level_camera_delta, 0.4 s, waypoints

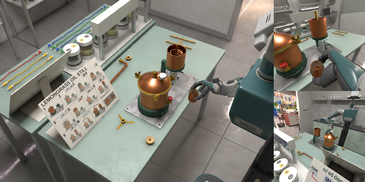R 307 1136 1047, -70 70 -11, -15 0 99, 47, tips 14 12 124, 24 74 125, 7 74 125, -10 43 56, -22 41 51. Base. Camera 1250, -1 73 69, 100 1 0

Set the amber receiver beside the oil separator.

R528516644500515500485t501513498i500494499m500493498r500499500l500500500
